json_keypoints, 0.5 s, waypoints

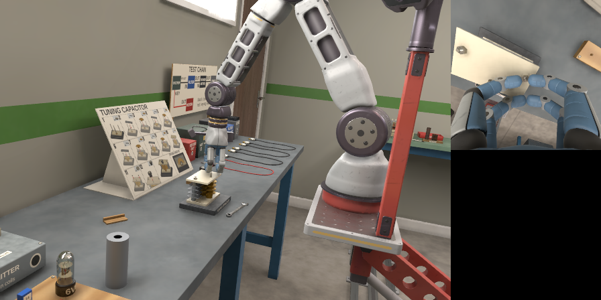R 675 -69 92, 1 0 -100, 46 -89 0, 8, tips 18 -13 130, 18 12 131, -18 8 130, -18 -7 130. Base. Camera 282 1070 442, 29 -93 -22, -94 -32 9
{"arm": {"points": [673.6, -69.1, 212.3, 668.2, -56.6, 92.2, 681.1, -81.9, 92.4], "thumb": [18.0, -12.9, 130.2], "index": [18.4, 11.5, 130.8], "middle": [-18.4, 8.0, 130.0], "ring": [-18.4, -7.5, 130.2]}, "base": [0.0, 0.0, 0.000]}

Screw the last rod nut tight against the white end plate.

{"arm": {"points": [692.1, -79.3, 212.2, 675.2, -80.8, 92.2, 710.1, -77.4, 92.3], "thumb": [18.0, -16.2, 130.2], "index": [18.4, 15.4, 130.7], "middle": [-18.4, 15.8, 130.9], "ring": [-18.4, -14.6, 130.2]}, "base": [0.0, -0.1, 0.000]}
